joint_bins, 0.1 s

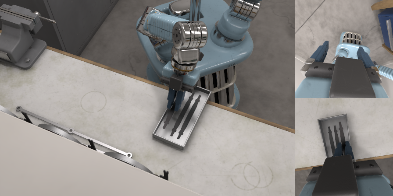R joints 7 29 40 37 -64 107 45, 571 -361 949, 28 -29 -91, -72 -69 0, 12. L joints -33 13 -11 59 -18 115 15, 425 203 960, 0 0 -100, 0 -100 0, 94. Torso joints 253. Camera 1062 -579 1818, -52 15 -84, 35 94 -5

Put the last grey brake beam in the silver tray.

129 127 128 132 128 126 131 2 128 128 128 128 128 128 128 255 128
